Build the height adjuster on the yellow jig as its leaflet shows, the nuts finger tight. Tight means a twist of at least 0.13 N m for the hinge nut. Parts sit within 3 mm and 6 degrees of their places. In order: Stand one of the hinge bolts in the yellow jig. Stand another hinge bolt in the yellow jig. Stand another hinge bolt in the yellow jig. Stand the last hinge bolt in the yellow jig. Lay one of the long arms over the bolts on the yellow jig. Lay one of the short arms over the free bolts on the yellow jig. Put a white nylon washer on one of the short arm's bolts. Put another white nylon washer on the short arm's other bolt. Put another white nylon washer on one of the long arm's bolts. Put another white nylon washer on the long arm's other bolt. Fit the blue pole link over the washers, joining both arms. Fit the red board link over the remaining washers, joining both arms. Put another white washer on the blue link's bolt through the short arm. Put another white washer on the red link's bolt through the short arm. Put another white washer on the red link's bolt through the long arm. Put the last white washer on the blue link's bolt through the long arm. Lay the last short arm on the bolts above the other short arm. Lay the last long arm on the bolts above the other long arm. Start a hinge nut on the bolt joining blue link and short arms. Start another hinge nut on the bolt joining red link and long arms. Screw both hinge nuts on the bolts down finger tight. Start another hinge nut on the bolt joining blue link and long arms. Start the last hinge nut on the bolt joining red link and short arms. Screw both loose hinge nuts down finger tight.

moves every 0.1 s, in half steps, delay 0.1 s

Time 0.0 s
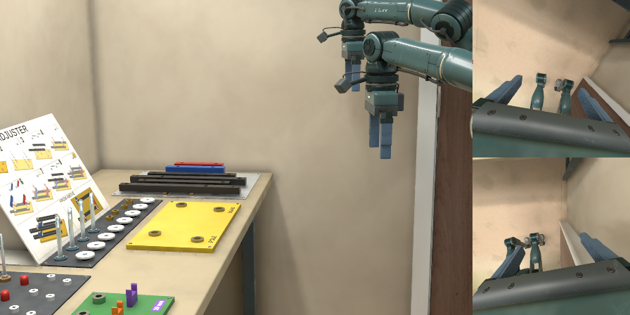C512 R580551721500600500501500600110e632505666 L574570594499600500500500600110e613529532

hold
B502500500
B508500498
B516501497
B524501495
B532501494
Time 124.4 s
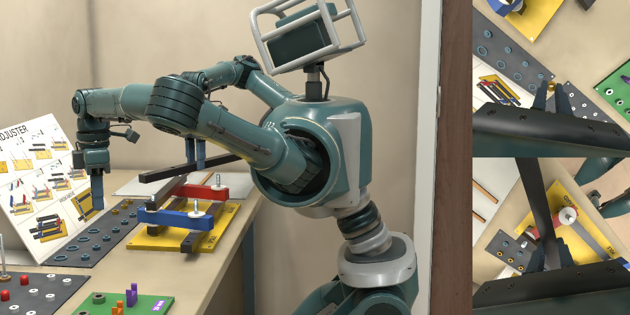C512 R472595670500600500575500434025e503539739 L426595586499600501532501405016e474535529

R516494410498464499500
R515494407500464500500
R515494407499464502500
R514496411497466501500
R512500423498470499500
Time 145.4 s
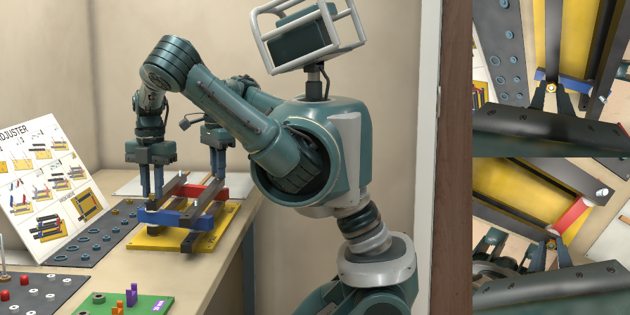C512 R486601671500600499453501588017e502554745 L450600624499600500593501463017e471519557

hold
R500500500500508500500 L500500500500508500500
R500500500500546500500e504488497 L500500500500546500500
R500500500500586500500 L500500500500586500500
R500500500500602500500e507478499 L500500500500602500500e482526487
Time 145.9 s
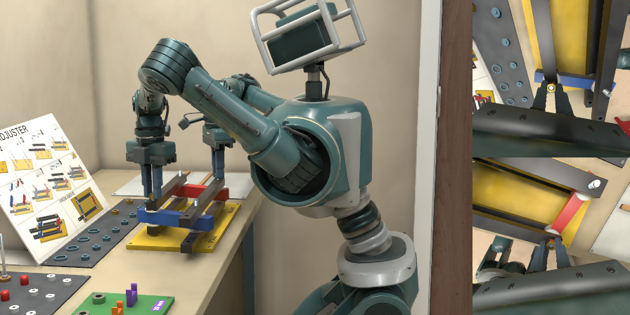C512 R486601671500600499475501597016e503553745 L450600624499600500581501441016e470521556

R500500500500604500500 L500500500500604500500
R500500500500606500500 L500500500500606500500
R500500500500606500500e508478497 L500500500500606500500
R500500500500604500500 L500500500500604500500
R500500500500606500500 L502500501500604500500e487522494
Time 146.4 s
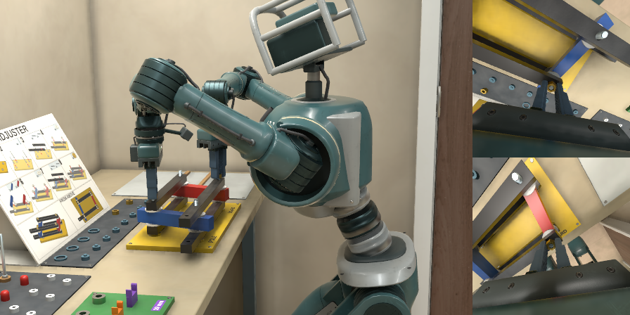C512 R486601671499600499568501573016e505548744 L450600624499600501495501400016e465529552

R500500500500606500500 L502500501500606500500
R500500500500604500500e509476496 L501500498500606500500
R500500500500606500500 L501500498500606500500
R500500500500606500500 L500500500500604500500
R500500500500606500500e510476494 L500500500500606500500e492518498
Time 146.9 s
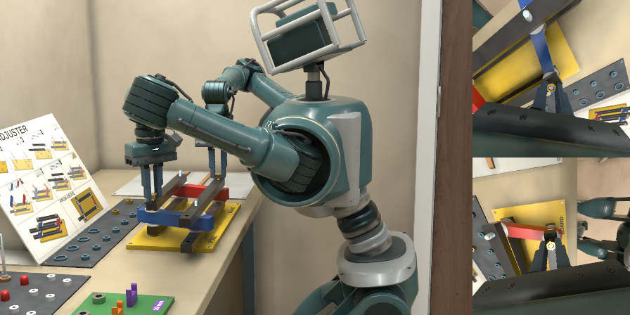C512 R486601671499600499598501481016e507542743 L450600624499600501413500451016e462536550

R502500501501604498500 L500500500499606502500
R502500501500606500500 L500500500499606502500
R500500500500606500500e510476494 L500500500500606500500
R500500500500606500500 L500500500500606500500
R500500500500606500500 L500500500500606500500
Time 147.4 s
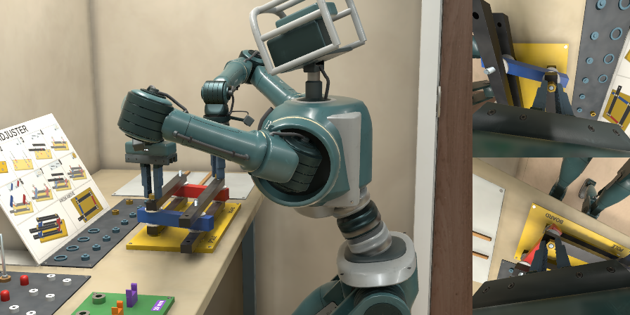C512 R486601671500600500537500407016e509536742 L450600624499600501412499548016e459542550

R502500501500606500500e513474491 L500500500500606500500e496514500
R502500501500606500500 L500500500500606500500
R500500500500606500500 L500500500500606500500
R500500500501604498500e512472486 L500500500500604500500
R500500500501604498500 L500500500500604500500
